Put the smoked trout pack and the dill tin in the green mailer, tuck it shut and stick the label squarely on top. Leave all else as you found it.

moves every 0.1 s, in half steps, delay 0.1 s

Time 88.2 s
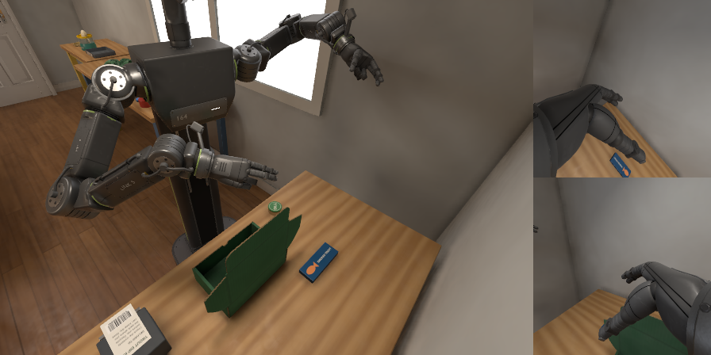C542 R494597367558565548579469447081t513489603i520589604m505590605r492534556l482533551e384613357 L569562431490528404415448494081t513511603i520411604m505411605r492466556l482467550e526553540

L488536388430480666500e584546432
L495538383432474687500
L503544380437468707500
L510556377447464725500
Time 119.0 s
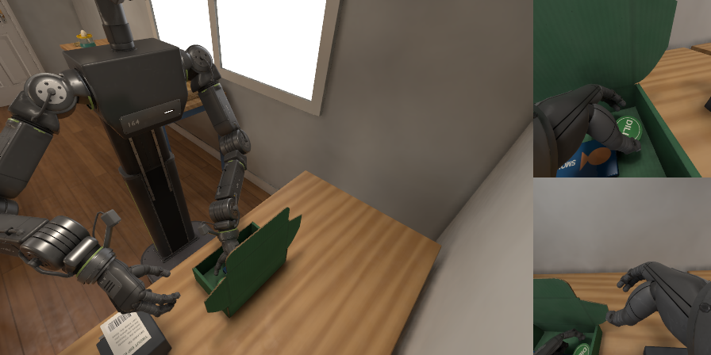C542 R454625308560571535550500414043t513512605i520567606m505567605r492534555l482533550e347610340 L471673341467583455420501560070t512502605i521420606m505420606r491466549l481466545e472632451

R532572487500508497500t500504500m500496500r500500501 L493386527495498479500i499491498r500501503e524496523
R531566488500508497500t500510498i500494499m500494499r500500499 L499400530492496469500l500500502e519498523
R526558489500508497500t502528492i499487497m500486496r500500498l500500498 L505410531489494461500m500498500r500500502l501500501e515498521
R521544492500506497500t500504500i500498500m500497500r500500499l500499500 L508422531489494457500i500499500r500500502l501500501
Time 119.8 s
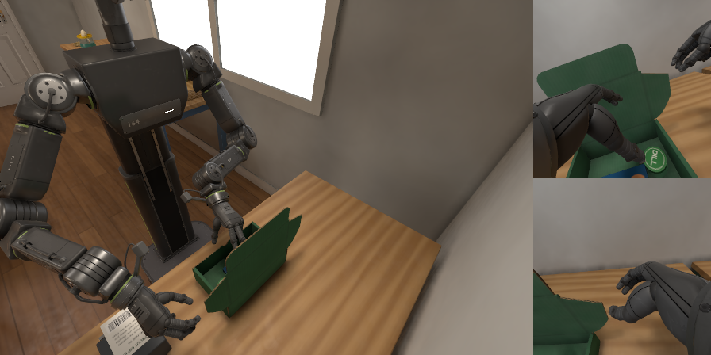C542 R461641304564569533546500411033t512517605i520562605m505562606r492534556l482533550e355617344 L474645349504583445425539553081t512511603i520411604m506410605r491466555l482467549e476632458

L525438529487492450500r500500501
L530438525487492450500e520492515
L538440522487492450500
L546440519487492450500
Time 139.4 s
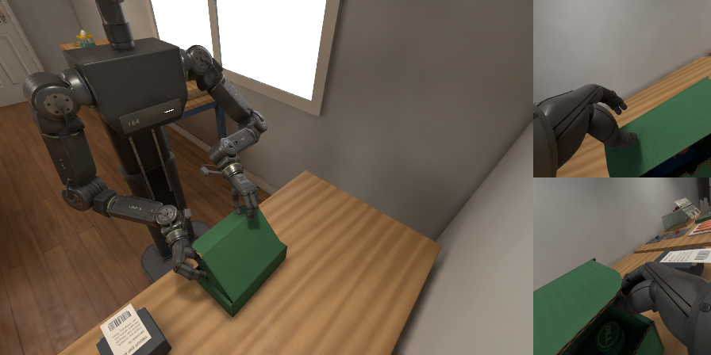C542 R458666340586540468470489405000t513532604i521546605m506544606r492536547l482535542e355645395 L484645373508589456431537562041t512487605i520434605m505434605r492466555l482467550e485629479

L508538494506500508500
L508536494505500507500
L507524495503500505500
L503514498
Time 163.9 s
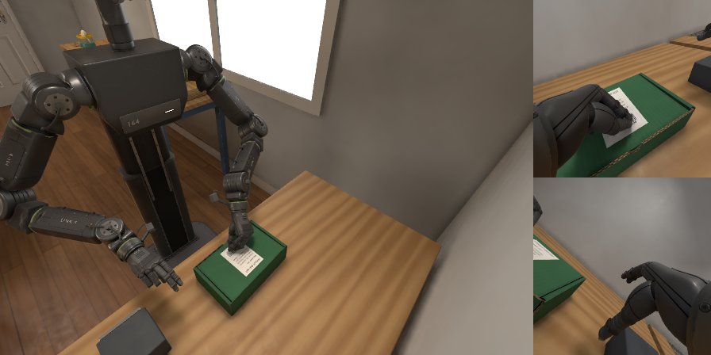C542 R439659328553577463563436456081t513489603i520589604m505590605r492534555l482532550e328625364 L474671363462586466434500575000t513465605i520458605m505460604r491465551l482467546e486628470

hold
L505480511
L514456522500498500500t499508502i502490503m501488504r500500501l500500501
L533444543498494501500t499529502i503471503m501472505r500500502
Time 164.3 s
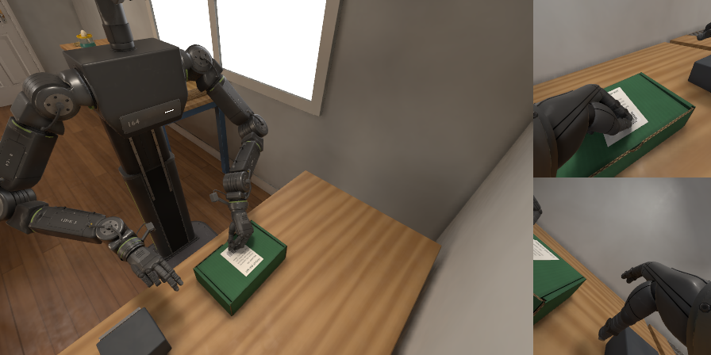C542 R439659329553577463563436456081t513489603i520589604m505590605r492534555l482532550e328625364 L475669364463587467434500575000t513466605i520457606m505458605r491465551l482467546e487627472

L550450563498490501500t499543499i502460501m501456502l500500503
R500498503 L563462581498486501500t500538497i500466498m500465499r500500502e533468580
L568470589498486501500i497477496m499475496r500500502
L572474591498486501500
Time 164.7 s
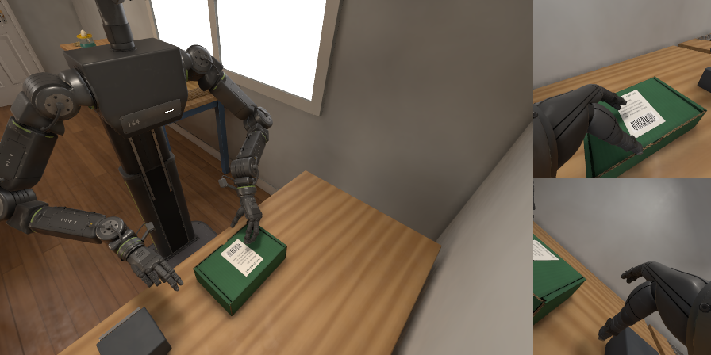C542 R439659329553577463563436456081t513489603i520589604m505590605r492534555l482532550e328625364 L484662375464586463429500570079t513508604i522417606m506415607r491465554l482467549e492622483

L571476592498486501500
L570476590498484501500r500501501
L570476590500484503500
L570476590500484503500
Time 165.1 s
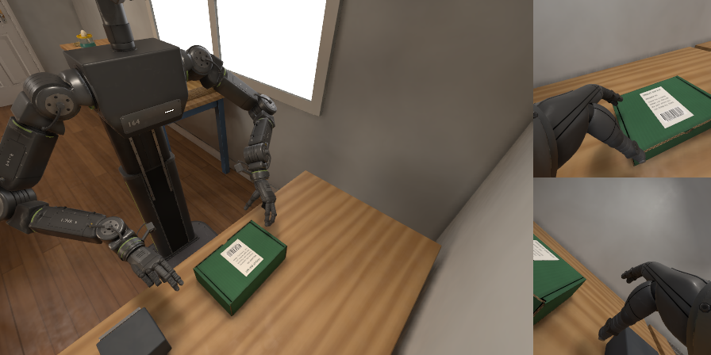C542 R439659329553577463563436456081t513489603i520589604m505590605r492534555l482532550e328625364 L496658389467585460423500564081t512511603i520411604m505410605r491466555l482467549e495615498

L567476587498486501500
L548482564498490501500
L526490536
hold
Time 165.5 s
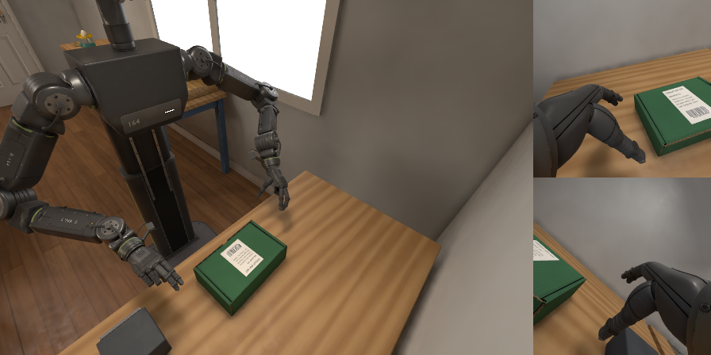C542 R439659329553577463563436456081t513489603i520589604m505590605r492534555l482532550e328625364 L505655400469585457419500559081t512511603i520411604m505410605r491466555l482467549e496608508

hold
hold
hold
hold
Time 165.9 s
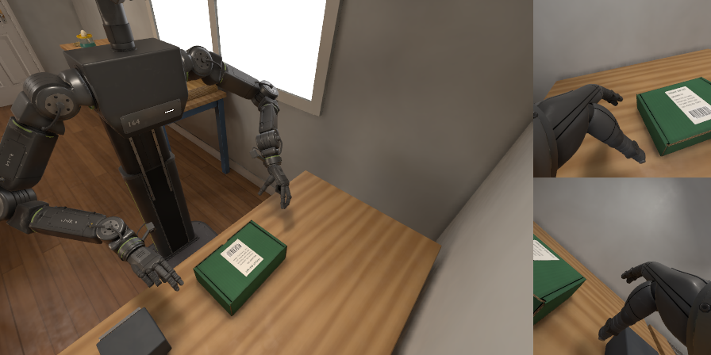C542 R439659329553577463563436456081t513489603i520589604m505590605r492534555l482532550e328625364 L505655401469585457419500559081t512511603i520411604m505410605r491466555l482467549e496608508

hold
hold
hold
hold
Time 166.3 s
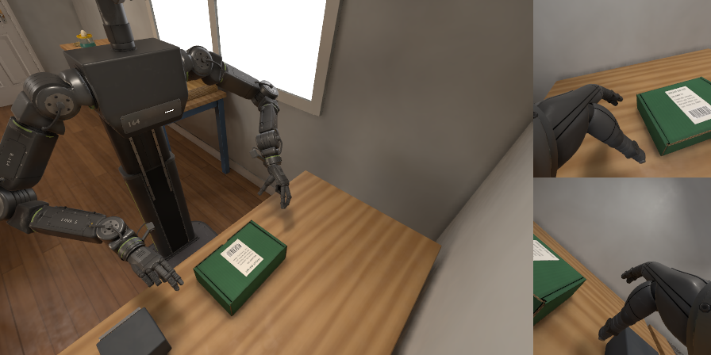C542 R439659329553577463563436456081t513489603i520589604m505590605r492534555l482532550e328625364 L505655401469585457419500559081t512511603i520411604m505410605r491466555l482467549e496608508

hold
hold
hold
hold
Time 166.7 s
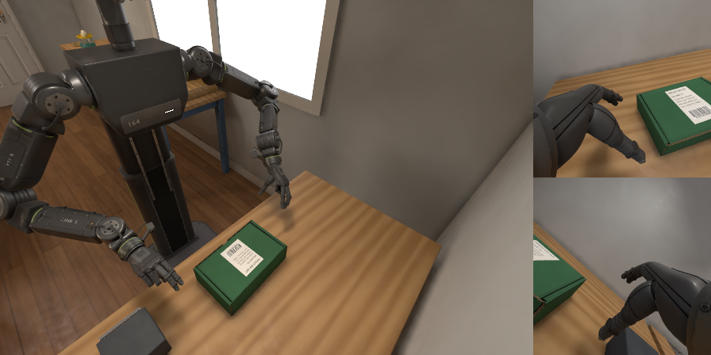C542 R439659329553577463563436456081t513489603i520589604m505590605r492534555l482532550e328625364 L505655401469585457419500559081t512511603i520411604m505410605r491466555l482467549e496608508

done
